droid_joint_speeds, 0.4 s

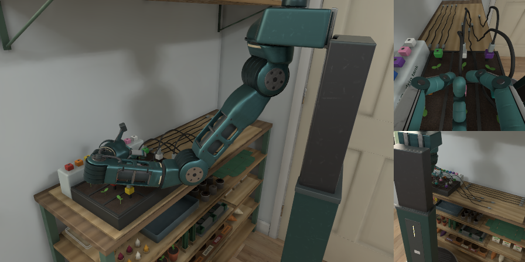R joints -44 32 72 -88 -105 -150, 471 108 986, -4 -86 -51, -82 32 -47, 17, tips 0 -16 153, 19 11 152, 11 -6 132. Torso joints 675. Base. Camera -101 779 1476, 41 -82 -41, -89 -46 3

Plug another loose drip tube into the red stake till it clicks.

[0.04, 0.14, 0.21, 0.17, 0.05, -0.02, 0.89, 0.000, 0.000, 0.000, 0.000, 0.000, 0.000, 0.000, 0.000, 0.000, 0.000, 0.000, 0.000, 0.000]
